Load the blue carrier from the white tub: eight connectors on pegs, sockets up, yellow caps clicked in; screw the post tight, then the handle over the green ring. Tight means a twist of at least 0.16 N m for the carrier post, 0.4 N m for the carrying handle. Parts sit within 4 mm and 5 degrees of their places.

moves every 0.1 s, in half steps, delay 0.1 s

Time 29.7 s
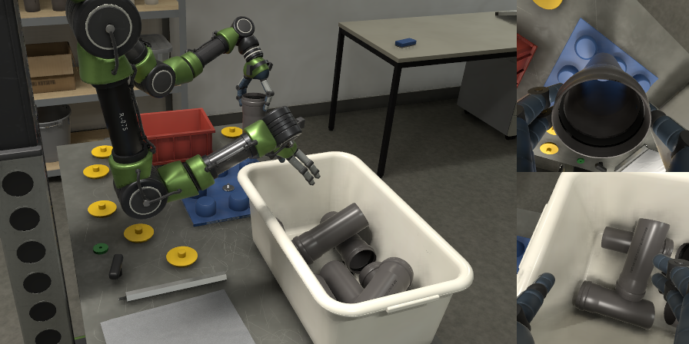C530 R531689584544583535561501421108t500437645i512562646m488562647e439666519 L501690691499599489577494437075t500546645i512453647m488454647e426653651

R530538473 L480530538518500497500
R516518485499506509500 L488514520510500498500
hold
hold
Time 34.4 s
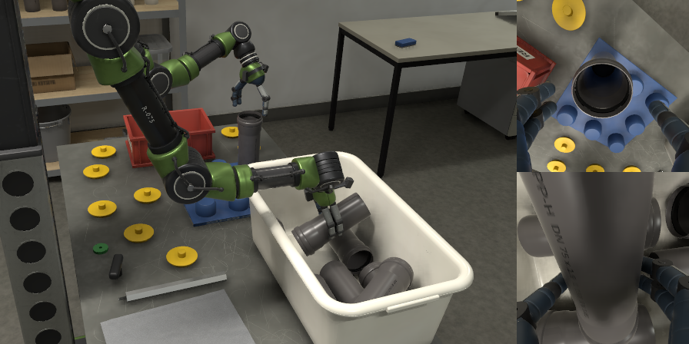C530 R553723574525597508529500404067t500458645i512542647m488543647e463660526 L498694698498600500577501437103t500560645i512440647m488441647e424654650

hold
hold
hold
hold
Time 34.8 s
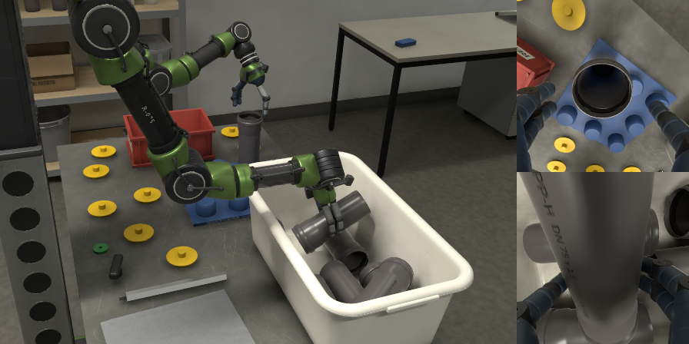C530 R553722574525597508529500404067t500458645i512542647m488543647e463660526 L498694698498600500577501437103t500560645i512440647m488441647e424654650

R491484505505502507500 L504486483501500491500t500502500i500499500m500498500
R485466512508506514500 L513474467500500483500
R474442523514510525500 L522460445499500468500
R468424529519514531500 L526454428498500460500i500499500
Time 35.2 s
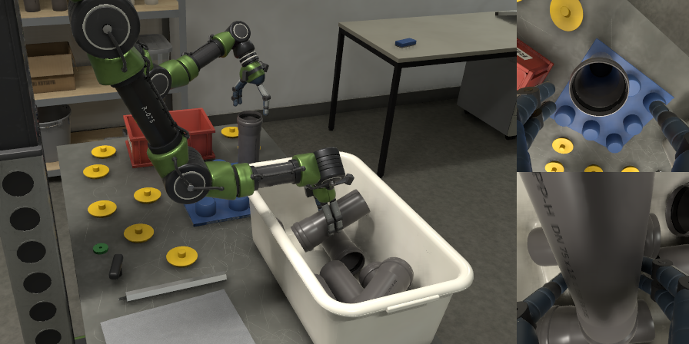C530 R552720575522597509528503404067t500458645i512542647m488543647e463660526 L499693696502600500577499437105t500562645i512440647m488440647e423655649

R460414535523516536500 L527448415497500454500
R458406535523518538500 L526448406498500451500
R454404537523518538500 L523446403498500449500
R453404539524518540500 L519446398495500448500
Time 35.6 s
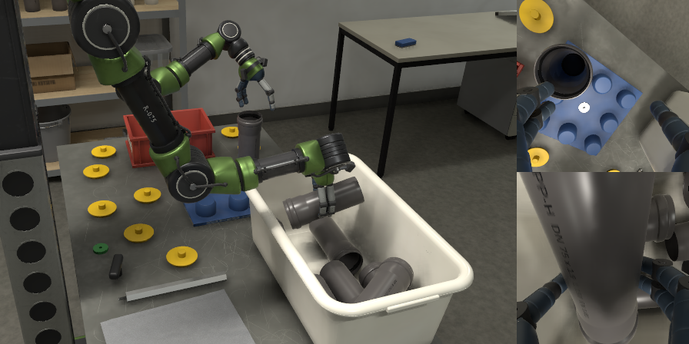C530 R546706581503598520517519403067t500458645i512542647m488543647e465659526 L505684682528596500574478437106t500562645i512439647m488439647e413662638

R452404542524516540500 L514442396495500448500
R450406543524516540500 L508440394495498448500
R447406546524516540500 L503434390495498448500
R444406549524516540500 L497430386493500449500
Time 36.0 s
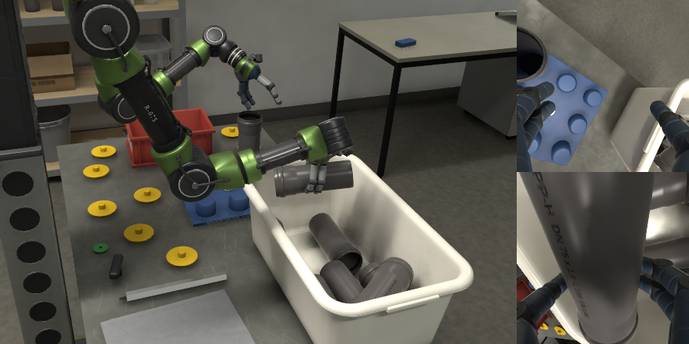C530 R539693588487594531504532405067t500458645i512542647m488543647e465659526 L508676668550586498567460437106t500562645i512439647m488439647e405665629

R444406554524516540500 L487424383491500450500
R442408556524516540500 L481422383491500450500
R444410556524516540500 L473420384490502450500
R445414553523514538500 L466422384490502452500
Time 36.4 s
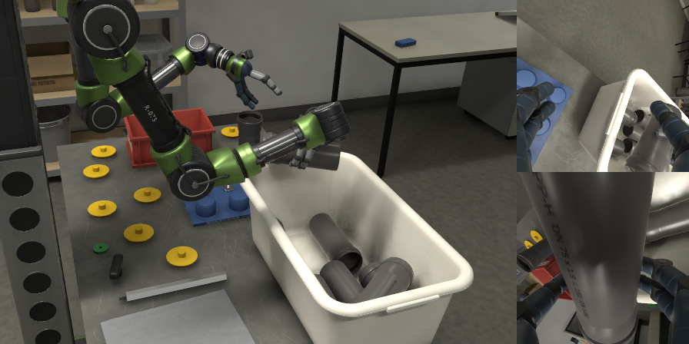C530 R530678596471585545487543411067t500458645i512542647m488543647e465659527 L508664650572570496554441440106t500562645i512439647m488439647e391667618

R453424544520512535500 L457428382489504455500
R461440537515510528500 L450440380491506459500
R474460523511506517500 L439462380490508463500
L434486384492508469500
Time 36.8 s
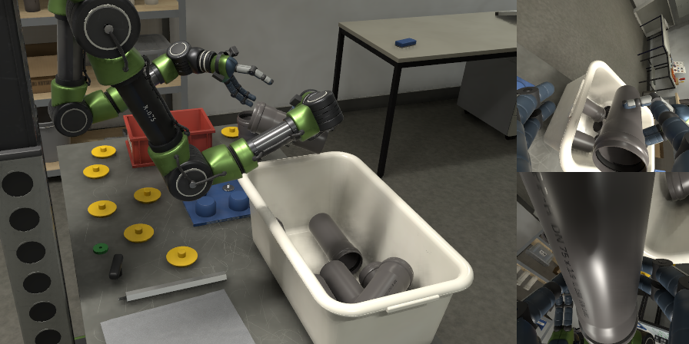C530 R521665605458571557470548418067t500458645i512542647m488543647e463660528 L501651629588547491534426443106t500562645i512439647m488439647e369664608

L439508401495508476500
L451520422496506484500
L469518452
hold
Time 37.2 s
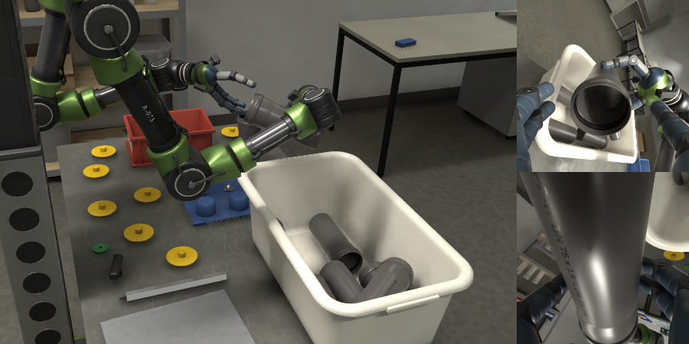C530 R520663606457569558469549419067t500458645i512542647m488543647e463660528 L493651614592536487523421444106t500562645i512439647m488439647e356660607

L493504492
hold
hold
hold
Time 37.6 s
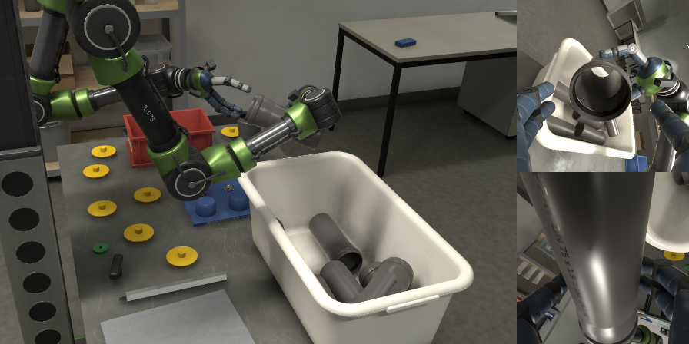C530 R520663606457569558469549419067t500458645i512542647m488543647e463660528 L491653612593535485521420444106t500562645i512439647m488439647e353659608

hold
hold
L497500499
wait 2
R496498500 L514508497t500497500i500503500m500503500
L532514494501500497500t500493501i500504501m500504501
L548520492t500497500i500502500m500502500
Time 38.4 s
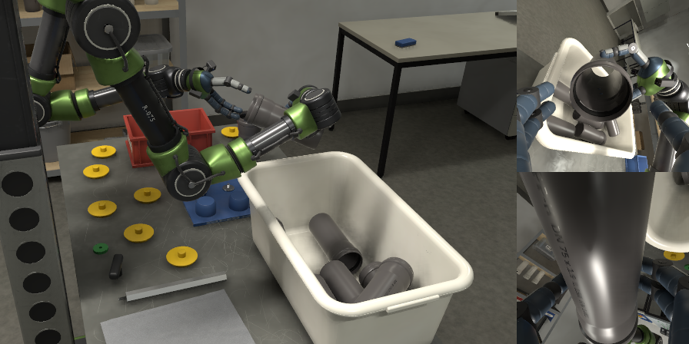C530 R520663606457569558469549419067t500458645i512542647m488543647e463660528 L492653611593535485521420444104t500561645i512440647m488440647e353659608

L554522490t500492501i500505501m500505501
L552520491t500501499i500500499m500500499
L548518490t500502500
L531512492
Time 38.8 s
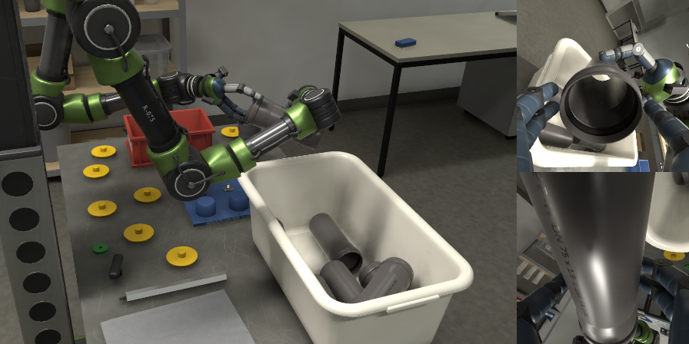C530 R520663606457569558469549419067t500458645i512542647m488543647e462660528 L501657610593534485520420444095t500556646i512444647m488444647e360662612

R497498499 Li500499500m500499500
hold
L500498500
hold
hold
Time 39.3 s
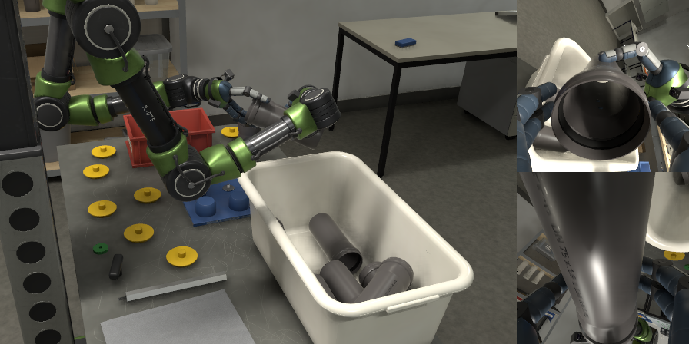C530 R520663606457569558469549419067t500458645i512542647m488543647e462660528 L504658609593534485520420444100t500559646i512442647m488442647e364663613

Lt500492500i500508500m500508500
Lt500489500i500512500m500512500
Lt500489500i500512500m500512500
Lt500489500i500512500m500512500
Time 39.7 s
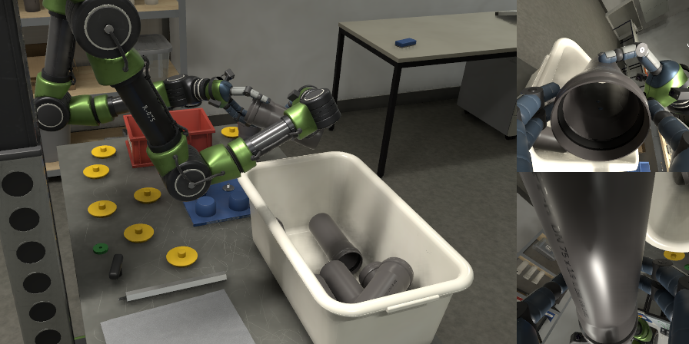C530 R520663606457569558469549419067t500458645i512542647m488543647e462660528 L504658609593534485520420444089t500554646i512448647m488448647e364663613

Lt500489500i500512500m500512500
Lt500495500i500504500m500504500
Lt500484499i500512500m500511500
Lt500473496i500520498m500520498
Lt500471495i500522497m500522497
Lt500470495i500525497m500525497
Lt500471495
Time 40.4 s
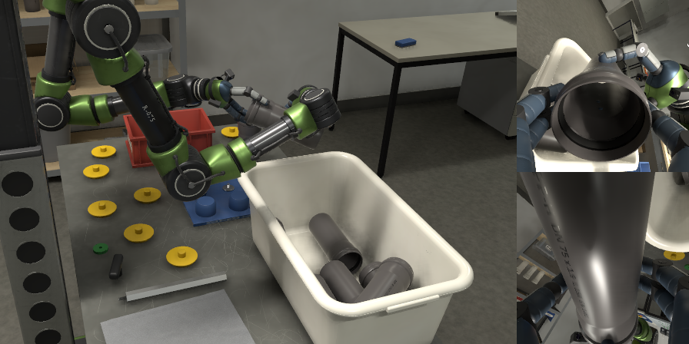C530 R520663606457569558469549419070t500456645i512543647m488544647e462660528 L504658609593534485520420444075t500546645i512453647m488453647e364663613

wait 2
R499498498t500515498i500487499m500488499
Rt500501500i500500501m500500501
R501496497t500499500i500501500m500501500
R502494495t500497500i500503500m500503500
R511480483t500497500i500503500m500503500
R520464469t500492500i500507500m500507500 L495500504
R533444451t500485500i500515499m500515499 L490500523498498507500
R542434437497500499500t500484500i500515499m500515499 L481500552499496513500
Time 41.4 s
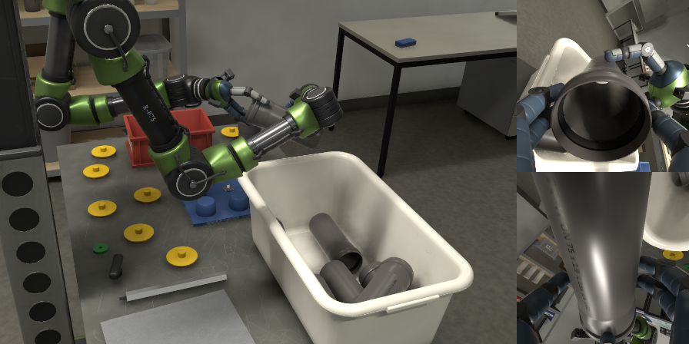C530 R522661604457569558469549419077t500453645i512547647m488547647e464659528 L504658610593534485520420444075t500546645i512453647m488453647e364663613

R555448421492494490500 L471500586499494524500
R566472410486490480500i500505500m500505500 L462506613500490532500
R571508411480484471500t500498500 L456518626499488541500
R566538417476480464500 L454534627501486547500
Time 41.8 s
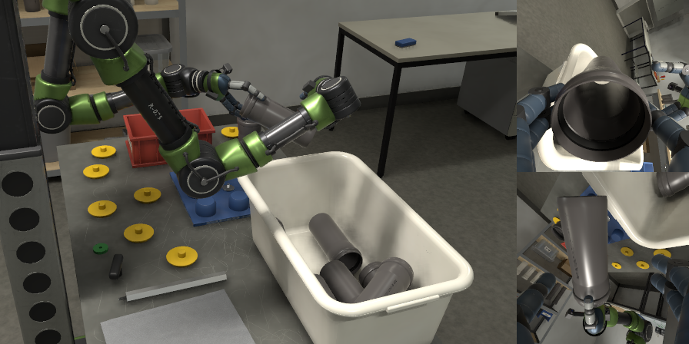C530 R530653593459573555472548417106t500438645i512561646m488561646e472656526 L501659621589543487530422445075t500546645i512453647m488453647e365663609

R559560424473476463500 L454548620500486551500
R554574430472476461500 L454556614500486551500
R551580431473474463500 L454562608499486552500
R550582434473474463500 L454566603500488551500
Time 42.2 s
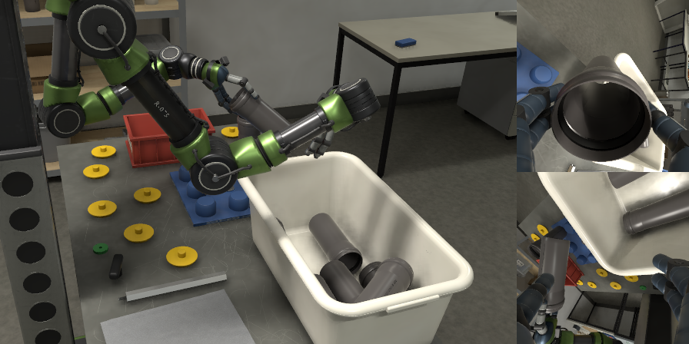C530 R542662579471587539494539408108t500437645i512562647m488562647e479652524 L493667642574567494555435448075t500546645i512453647m488453647e376665607

R549582432471472464500 L454566599501488553500
R546582431472472466500 L456566596501488553500
R547580428472470466500 L457562594499488554500
R547578426473470468500 L457560594499488552500
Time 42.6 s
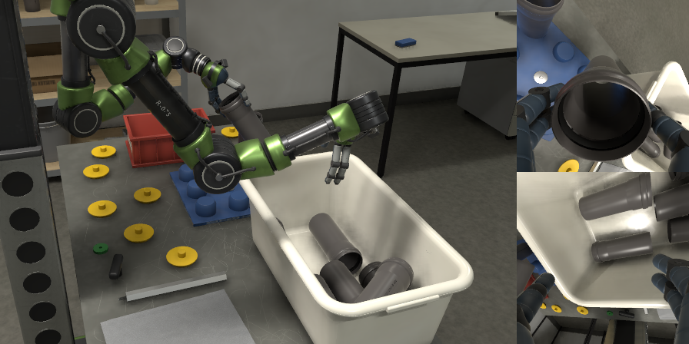C530 R549674569482596524512526404108t500437645i512562647m488562647e480652524 L486677657555583497572451452075t500546645i512453647m488453647e383666611

R546576424473468468500 L457556594499488552500
R545572423473466470500 L459554595500488551500
R544570419473464470500 L461550594500488551500
R542566415474464471500 L465546593500488549500
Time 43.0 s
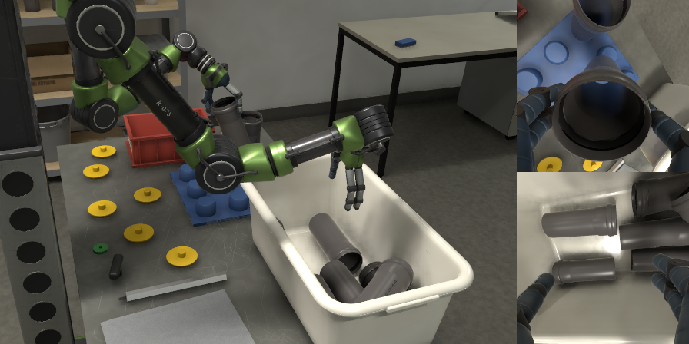C530 R557687557497600507531508405108t500437645i512562647m488562647e481651523 L479687672529596499586473457075t500546645i512453647m488453647e392667620

R542564413473464474500 L472536584500490545500
R541560411474462476500 L480526570501492536500
R538554408474462478500 L488514546
R533546408475462480500
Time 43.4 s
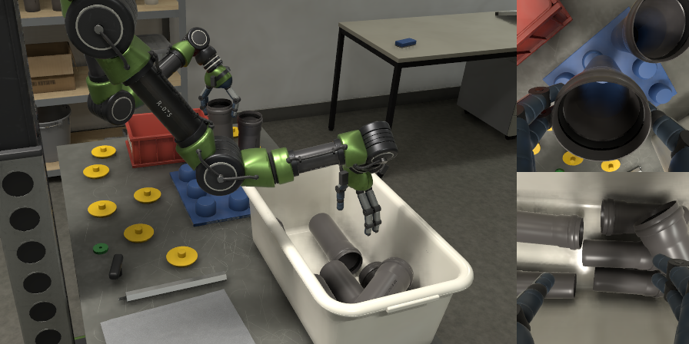C530 R566699541513599493552487415108t500437645i512562647m488562647e482651520 L474694687503600500593497463075t500546645i512453647m488454647e402665632

R527536419479466484500 L496500506501498504500
R519526433483472489500
R511516457489482494500
hold
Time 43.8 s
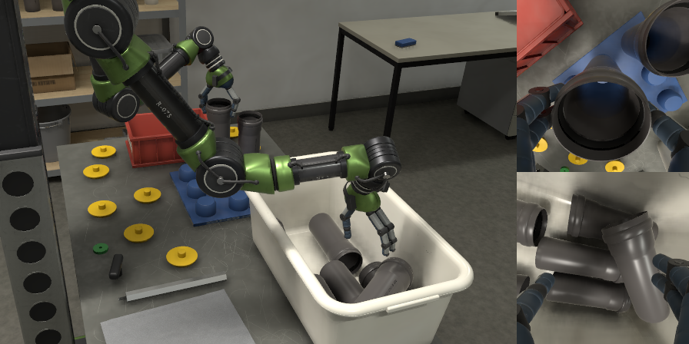C530 R570705529523596486563474427108t500437645i512562647m488562647e483650518 L473695688500600500593500464075t500546645i512453647m488454647e403665632

hold
hold
R497498499
hold
R499502487497496499500t500503500i500498500m500498500 L497506499
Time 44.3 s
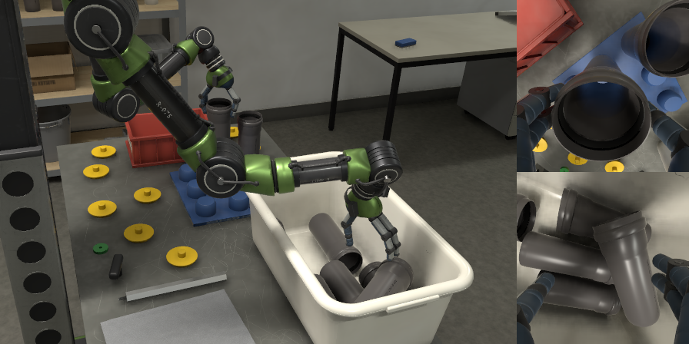C530 R571706527525596484566471430108t500437645i512562647m488562647e483650518 L473695689500600500593501464075t500546645i512453647m488454647e403665632

R504510471493488498500t500512501i500492501m500492501 L497520499
R508518448489478500500t500504501i500498501m500498501 L498534501
R512524425485470501500t500512501i500491501m500490501 L498540501
R514534420484468502500t500496499i500501499m500501499 L500542500
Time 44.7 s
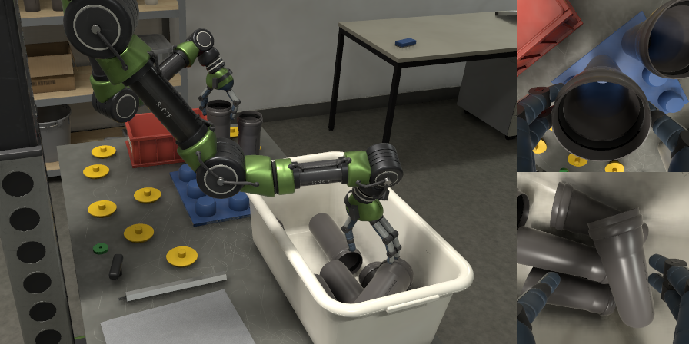C530 R572708522526595482570469436097t500444646i512558647m488558647e484649516 L473698689500600500593501464075t500546645i512453647m488454647e402665632

R518548429488474502500t500496499i500501499m500501499 L497544499
R517558449493484503500 L497544499
R516558468496492501500 L497546499
R514552480 L497536499
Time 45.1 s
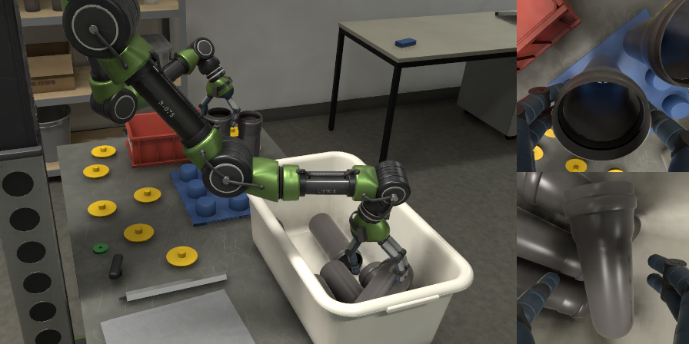C530 R575714512527594480578466448099t500441645i512557647m488558647e487647514 L473705689499600500593501464075t500546645i512453647m488454647e401665631

R510544488 L497524499
R507534491
hold
hold
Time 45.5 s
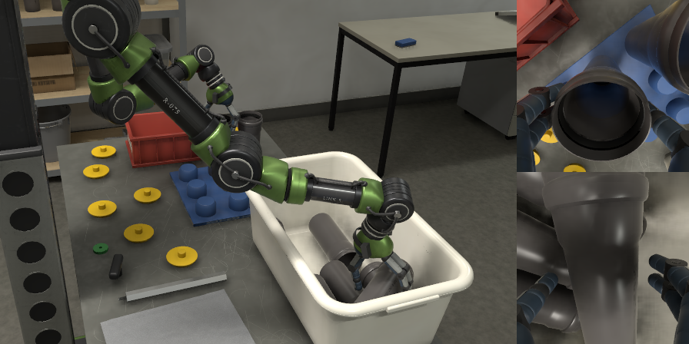C530 R577723509527594480579466449100t500440645i512558647m488558647e492643513 L473710689500600500593501464075t500546645i512453647m488454647e401666630

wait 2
R498498501
hold
Rt500509500i500492500m500491500 Lt500485499i500513499m500513499
Rt500513500i500488500m500488500 L500496500t500499500i500500501m500500501
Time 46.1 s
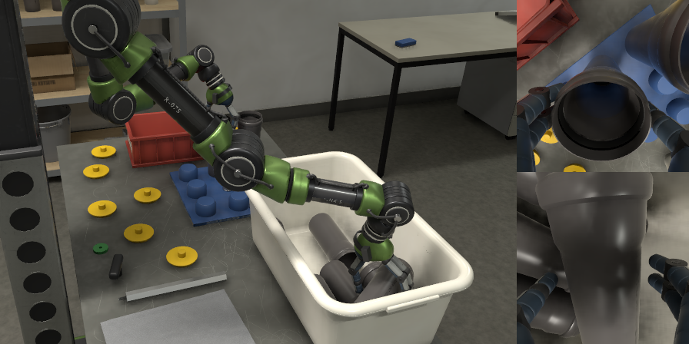C530 R578724509527594480579466449100t500441645i512558647m488558647e492643513 L473710689500600500593501464075t500546645i512453647m488454647e401666630

Rt500512500i500488500m500488500 L498494501t500502500i500499500m500499500
Rt500512500i500488500m500488500 Lt500502500i500497500m500497500
Rt500512500i500488500m500488500 L497486499t500503500i500497500m500497500
Rt500512500i500488500m500488500 L497474499t500509500i500492500m500492500
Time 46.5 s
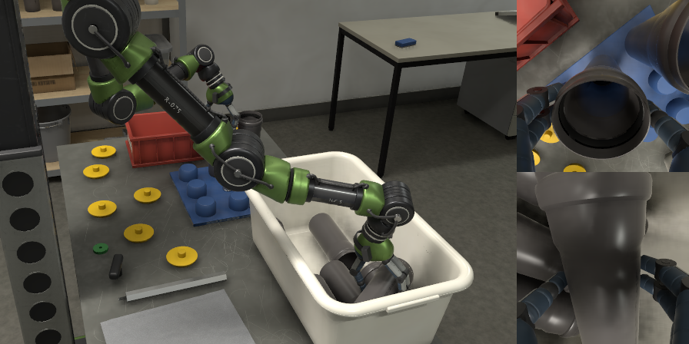C530 R578724509527594480579466449072t500455645i512544647m488544647e492643513 L473709689500600500593501464081t500549645i512451647m488451647e401666630

Rt500505500i500497500m500497500 L497456499t500512500i500490500m500490500
Rt500516498i500489499m500489499 L498438501
Rt500526494i500481497m500481497 L498432501t500505500i500496499
Rt500529494i500478497m500478497 L500434500t500501500
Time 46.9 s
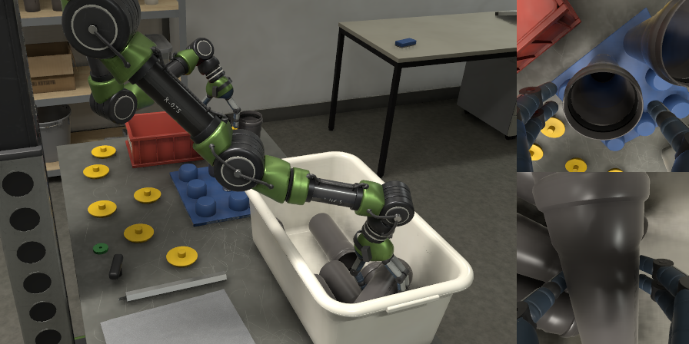C530 R578724509527594480579466449069t500457645i512543647m488543647e492643513 L473702689500600501593500464101t500560645i512442647m488442647e401665631

R497488499t500529493i500476496m500476496 L497450499500502500500
R497468499t500528494m500475496 L497470499
R497450499
R496440500
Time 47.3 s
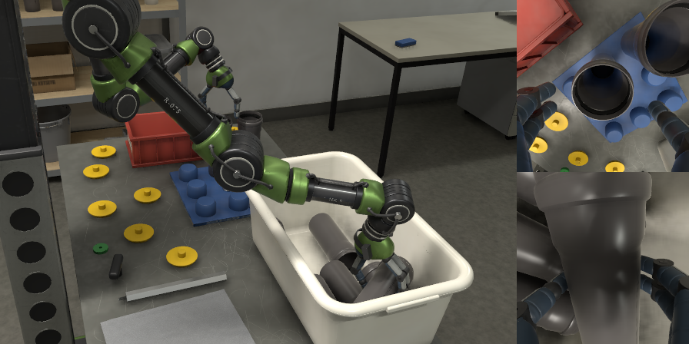C530 R578721509527594480579466449067t500458645i512543647m488543647e492643513 L473695689500600501593500463102t500560645i512441646m488441647e403665632

R496446501
R498464501
R498482501
hold
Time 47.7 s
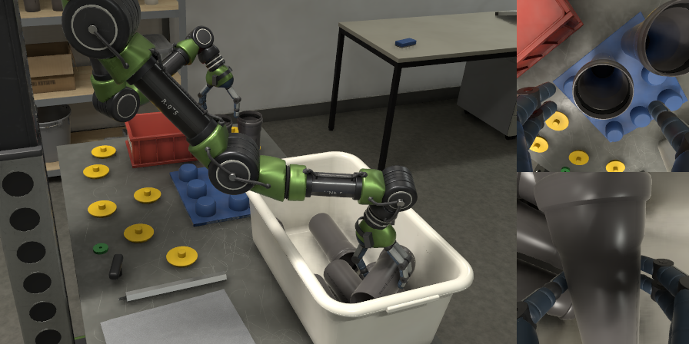C530 R577714509527594480579466449067t500458645i512543647m488543647e490645513 L473695689500600501593500463102t500560645i512441646m488441647e403665632

hold
hold
R491492521505496496500 L510488481495500498500t500502500i500498500m500498499
R480488544511490489500 L524478463490502495500
R466480573518484485500 L542466437483504489500
